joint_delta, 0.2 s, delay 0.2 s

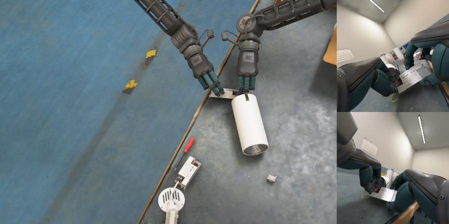R joints 39 5 -97 63 -85 -35 158, 471 211 33, 35 70 -63, 66 29 69, 34, tips 15 22 124, 24 71 125, 7 71 125, -10 43 56. L joints 22 54 -81 107 -43 -76 120, 458 284 34, 56 17 -81, -76 -29 -58, 2, tips 15 -34 124, 16 -60 125, 7 -44 74, -10 -40 65. Torso joints 409. Base. Camera 1242 498 1352, -42 -27 -87, -42 90 -8

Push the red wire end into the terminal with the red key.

R500500500500500500499485t502529491i498484496m499488496r500499500 L512546472504443593481502t501501500i500499500m500500500r500500500 B500500500
